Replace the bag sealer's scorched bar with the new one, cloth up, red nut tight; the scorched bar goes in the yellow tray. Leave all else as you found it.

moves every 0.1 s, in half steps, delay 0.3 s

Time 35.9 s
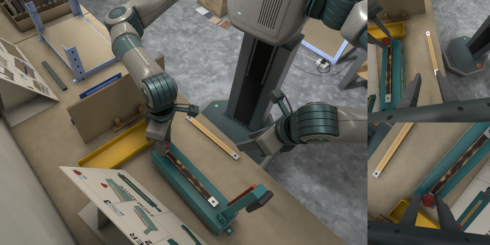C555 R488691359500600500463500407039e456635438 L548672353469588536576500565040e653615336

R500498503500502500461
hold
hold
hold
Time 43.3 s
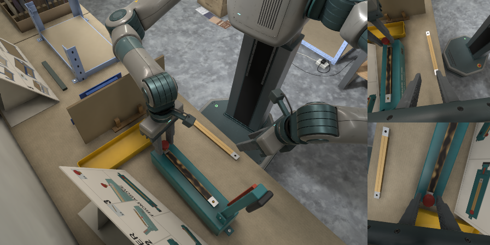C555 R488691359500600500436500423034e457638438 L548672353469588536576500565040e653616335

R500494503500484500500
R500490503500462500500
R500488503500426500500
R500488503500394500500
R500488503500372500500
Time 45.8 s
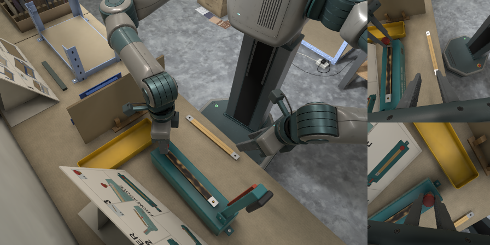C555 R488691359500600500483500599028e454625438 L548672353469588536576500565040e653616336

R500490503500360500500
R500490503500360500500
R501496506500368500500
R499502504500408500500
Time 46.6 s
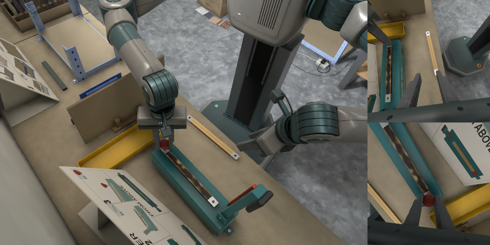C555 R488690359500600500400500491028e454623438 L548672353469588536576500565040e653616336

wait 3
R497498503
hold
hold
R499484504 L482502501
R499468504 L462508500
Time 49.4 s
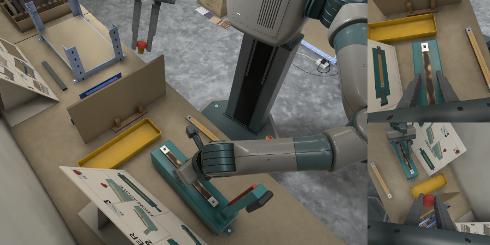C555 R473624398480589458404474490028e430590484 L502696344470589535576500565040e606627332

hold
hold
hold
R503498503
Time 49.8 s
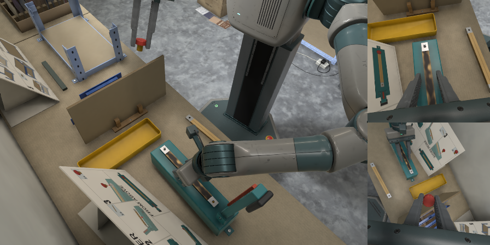C555 R473624398480588458404474490028e430590484 L502696344470589534576500565040e606627332

R504498501 L502496501
hold
hold
L502498501
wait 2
L502498501500500500460
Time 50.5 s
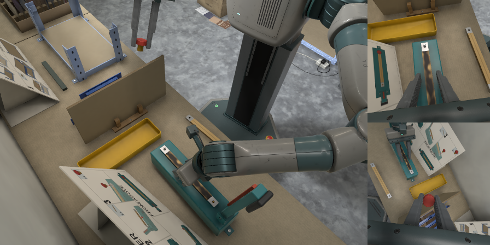C555 R473624398480589458404474490028e430590484 L502696344470589534576500565040e606627332

hold
hold
hold
L500490503
L500474503
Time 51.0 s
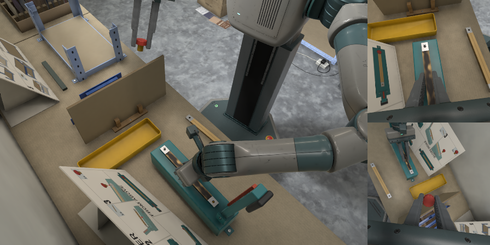C555 R473624398480589458404474490028e430590484 L502696343470589535576500565019e606627332

L500454503
L502440501
L497440503500492500500
L492452504501476498500
L478462508501462498500
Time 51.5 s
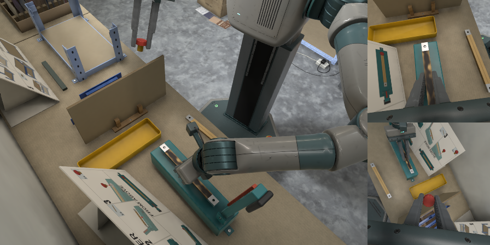C555 R473624398480589458404474490028e430590484 L502690343470589534576500565019e607624332

L466468514501454498500
L452466521501450498500
L442466528503450500500
L434468531502450501500
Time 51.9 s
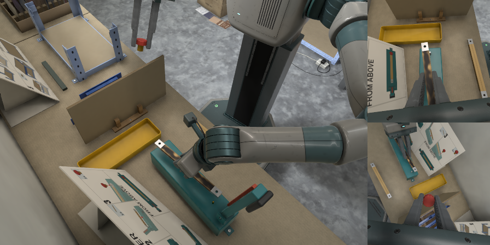C555 R473624398480589458404474490028e430590484 L499683344465589529563499578019e607620332

L428472532502450501500e444464512
Re499500502 L422478532502448501500e432466514
L418482531503448500500e422470520
L416488530503448500500e413476525
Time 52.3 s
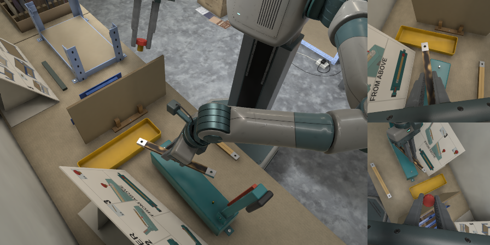C555 R473624398480589458404474490028e430590484 L488678349459589519537498593019e601615333

L418498529502450501500
L420508523502450501500
L421514518502448501500
L426526515502448501500
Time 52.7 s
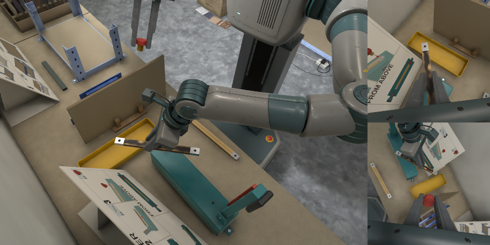C555 R473624398480589458404474490028e430589484 L474677354455589507507496600019e588609337

L431538516502448501500
L438550517502450501500
L442562518502450501500
L448570520500450503500
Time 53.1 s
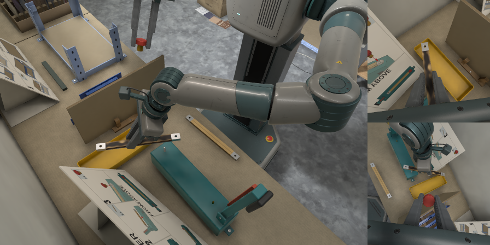C555 R473624398480589458404474490028e430589484 L461680356455589496480495598019e577609341

L454578525500450503500
L463574527500454503500
L471562526502464501500
L483540517500476500500
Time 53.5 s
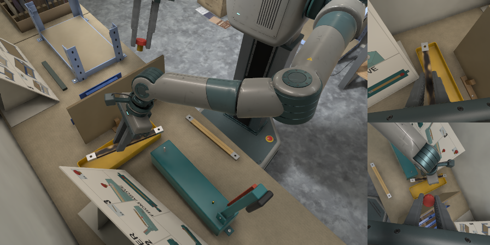C555 R473624398480589458404474490028e430589484 L450692360458589482449494586019e559615351

L494520511500488500500
hold
hold
hold
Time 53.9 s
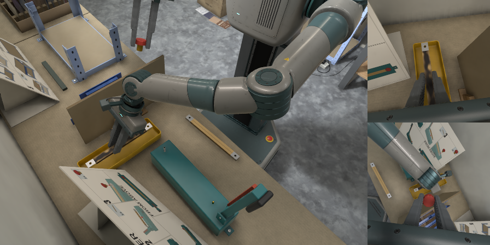C555 R473624398480589458404474490028e430589484 L446701363462589475435493576019e552620356

hold
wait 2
L506498499
hold
hold
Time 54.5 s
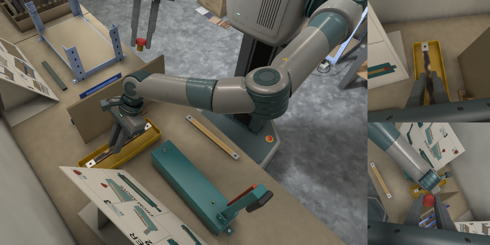C555 R473624398480588458404474490028e430589484 L446701363462589475435493575019e551621357

hold
hold
L502510501
L502524501e491514508
L500538503
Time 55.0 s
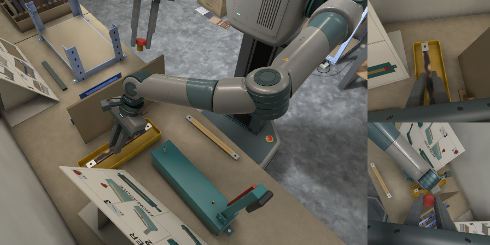C555 R473624398480589458404474490028e430589484 L446702363462589475435493575019e552621357

L500542503
L502540501500498500500
L502532501500498500510
L502520501
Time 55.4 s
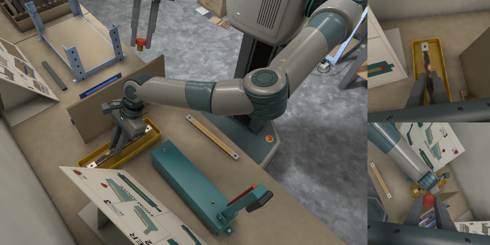C555 R473624398480588458404474490028e430589484 L446707363462589475435493575019e551624358

hold
hold
hold
hold
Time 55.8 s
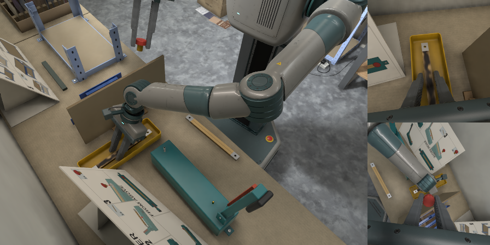C555 R473624398480589458404474490028e430589484 L445712363462589475434493575029e550627359

L504484501
L506468499
L504446498
L507432498499504502515
L511434499500516500500
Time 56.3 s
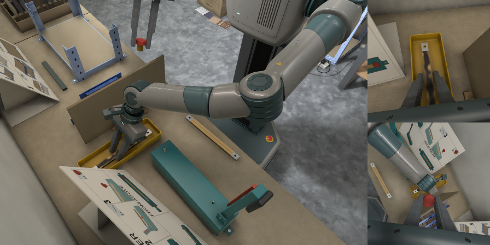C555 R473624398480588458404474490028e430589484 L445711363462589475434493575029e550626359

L517444498498532499500
L527456501498544499500
L536458506497548500500
L551458510500550500500
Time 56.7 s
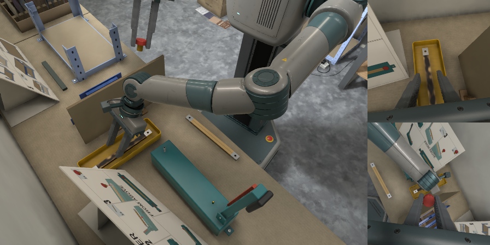C555 R473624398480588458404474490028e430589484 L446701363461589476438493578044e553620355

L564458516498550499500e570474454
L579460523498550499500e576474453
L593466531498548499500e583474454
L608476541498548499500e590484455
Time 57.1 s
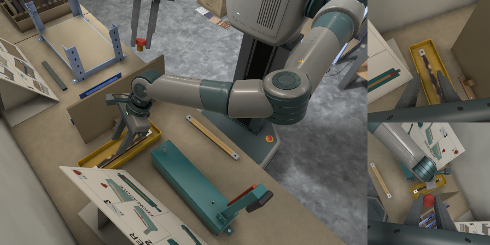C555 R473624398480589458404474490028e430589484 L453694364456589487462495592044e564615348

L616482547498550499500e596488457
L619490553498550499500e595496461
L617496553498550499500e590496468
L612504552498550499500e584502473
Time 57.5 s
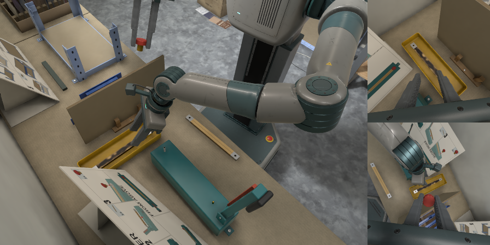C555 R473624398480588458404474490028e430589484 L466689368454589497487496599044e575612342

L609508550498550499500e577506478
L607514545500552500500e578512480
L609522540500552500500
L609536534498550499500
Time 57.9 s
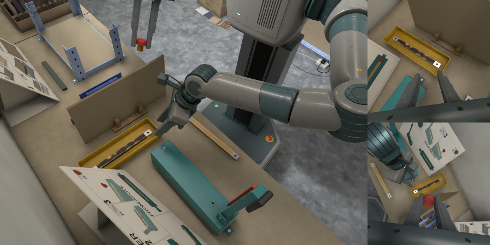C555 R473624398480588458404474490028e430589484 L488688378455589510520499598044e595610334

L609546531498550499500
L608560528498548499500
L601566525500544500500
L582560520500536500500
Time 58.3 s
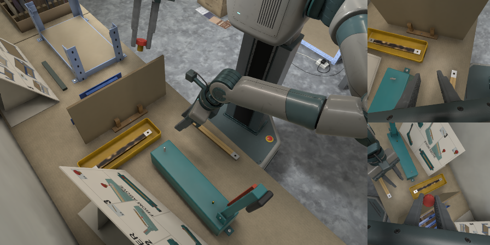C555 R473624398480588458404474490028e430589484 L504691384459589521545500589044e605612332

L558546514500526500500
L534526509e516512500
L515510504e503498500
L504502501498502499500e498496499
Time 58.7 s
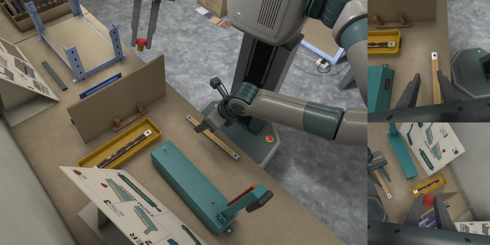C555 R473624398480589458404474490028e430589484 L521702388465589530567501574044e617620331

hold
hold
L500514503
L500532503501500498500
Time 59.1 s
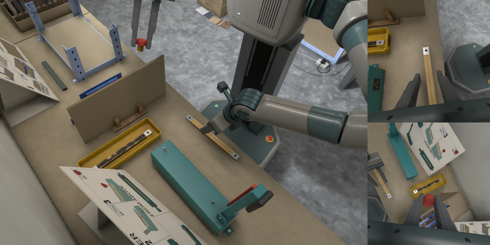C555 R473624398480589458404474490028e430589484 L525705388468589532572501570044e620621331

L499546504
L499542504
L499528504
hold
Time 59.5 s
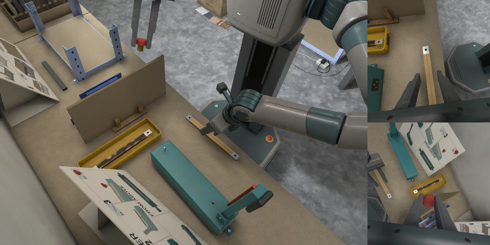C555 R473624398480588458404474490028e430589484 L525709388468589532572500570044e619624331

hold
L502498501500502500460
L502498501500502500460
L502498501500500500471
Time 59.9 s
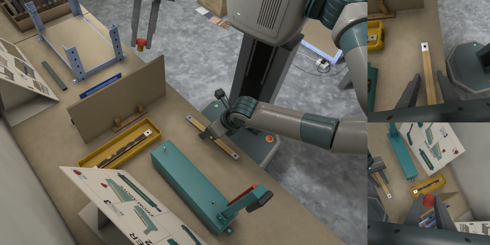C555 R473624398480589458404474490028e430589484 L524713389469589533572500570044e618626331

hold
hold
hold
hold
hold
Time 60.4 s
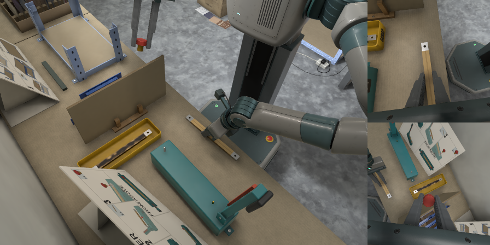C555 R473624398480589458404474490028e430589484 L524713389469589533572500569019e618626331

L500498503
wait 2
L500486503
L499474502
L497452497e498470499
L495438491e498458499
L488418477500502500500
L480408461
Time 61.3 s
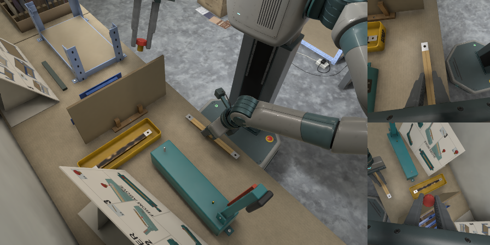C555 R473624398480589458404474490028e430589484 L524711389469589533572500570019e618624331

L471406441
L463414424500502500500
L458432412
L451446404500502500500
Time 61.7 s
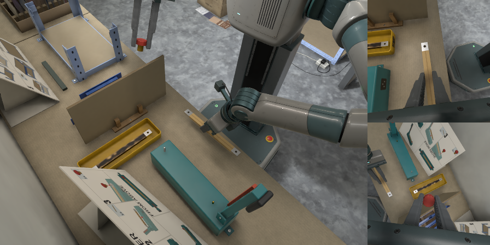C555 R473624398480589458404474490028e430589484 L522698384469589533572500569019e619615331

L448462399e468488502
L446472395499502502500
L446484395497502500500
L451494399497504500500
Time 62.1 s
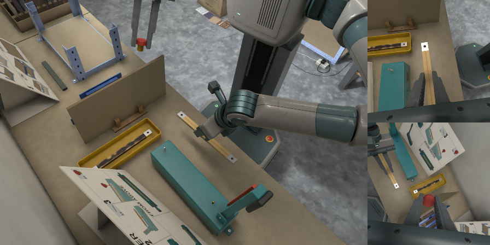C555 R473624398480588458404474490028e430589484 L515687371469589534573499568019e618612331

L460506416497504500500
L470514435499506502500
L483520463
L493520484
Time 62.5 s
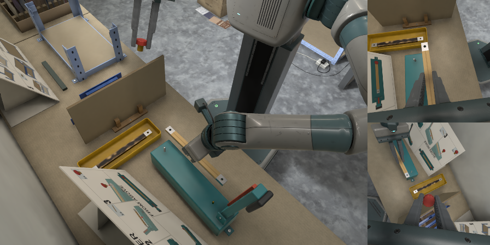C555 R473624398480588458404474490028e430589484 L505684350470589535575499566019e609613332

L500514497
L502506501
hold
hold
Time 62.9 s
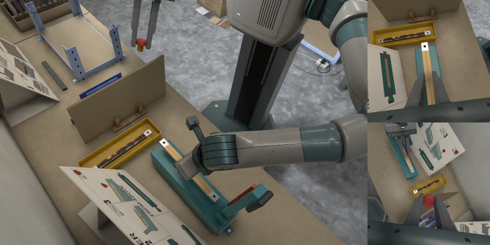C555 R473624398480589458404474490028e430589484 L502687344471589535576499565019e606616332

hold
L503502500
L504506498498500499500
L504514498
L503518500
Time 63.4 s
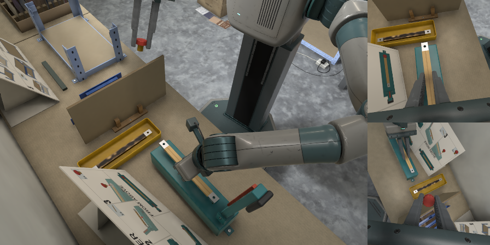C555 R473624398480589458404474490028e430589484 L502688344471589535576500565019e606616332

hold
L502506504
L502500504
hold
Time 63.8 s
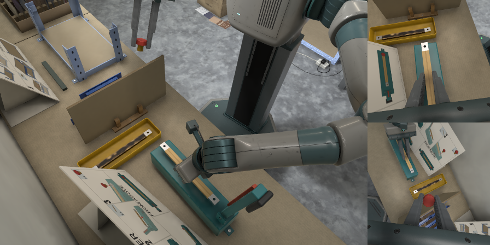C555 R473624398480589458404474490028e430589484 L502691343471589535576500565019e605618332

L502498501
hold
L502504501502498501500
L500510503
L502514501
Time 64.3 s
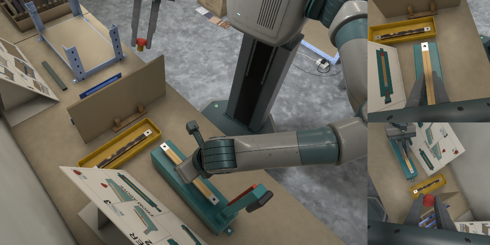C555 R473624398480589458404474490028e430589484 L502691343471589534576500565019e605618332

L502516501
L502516501
L500516503
hold
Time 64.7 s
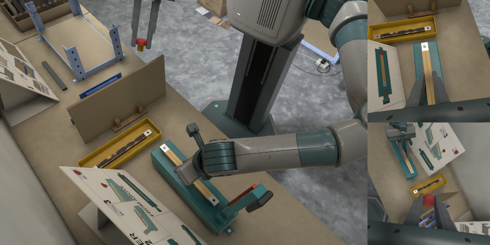C555 R473624398480589458404474490028e430589484 L502693343470589535576499565019e606619332

hold
hold
R506514492503500500500 L502500501500500500517
R509532479507500498500
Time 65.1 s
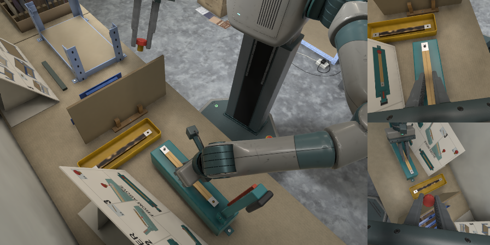C555 R473624398480589458404474490028e430589484 L502696343470589535576500565019e605621332

R517558460512500494500 L502494501
R521574448515500491500 L502486501
R526588439518500491500 L502474501
R529594436519500489500 L505464504
R528596433520500491500 L513454513e508472496
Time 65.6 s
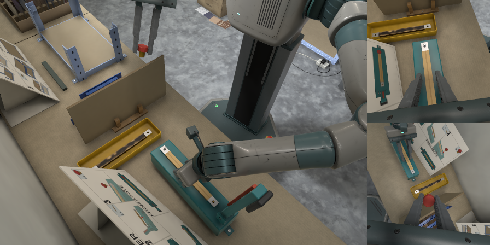C555 R475630394482591462404476489028e432593477 L502696343470589535576499565036e605621332

R528596433519500489500 L525448523
R527596435518500491500 L550446533
R529596436518500491500 L577448539
R529596436519500492500 L598452535502500501500
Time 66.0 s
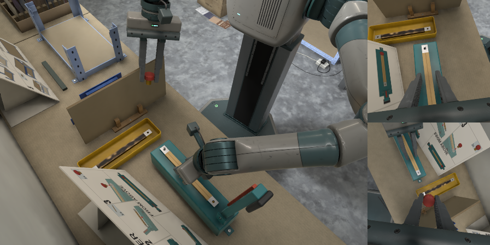C555 R479644383487595472402483487028e435599466 L503691344470589535576499565036e607618332

R529596436519500492500 L608458528
R526598439518500491500 L615464523
R522598444518500491500 L616470522e608490510
R517590457515500491500 L610474522e607490514
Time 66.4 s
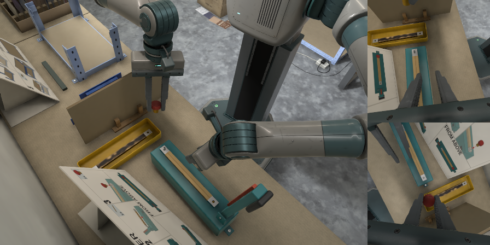C555 R484663370493599486402491485028e444610449 L516682350470589535575500566036e624612331

R514576470513500493500 L599478524e597494517
R507558485 L579482520e573498515
R504542495 L557486518e550498512
R499524502 L531492512503502500500
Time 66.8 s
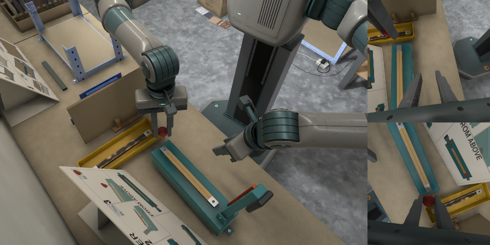C555 R488678361498600496401498484028e451617441 L533677353469588535575501566036e639610332

hold
hold
R500498503 L502498501500500500500
hold
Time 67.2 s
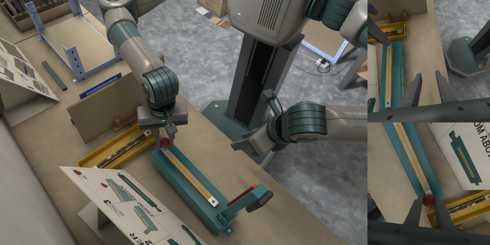C555 R488687359500600500401500484028e454622438 L544675355469588535576500566036e650609335

L500498503
R499500504
R499504504501500498500
R499510504
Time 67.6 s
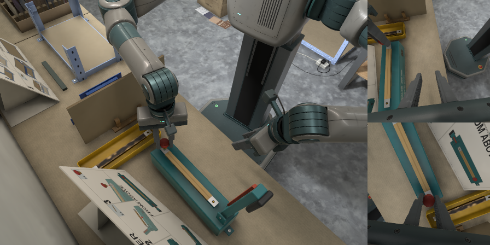C555 R488688359500600500401500484028e454623438 L545675355469588536576500565036e651610335

R499512504
R500514503
R500514503
R500512503
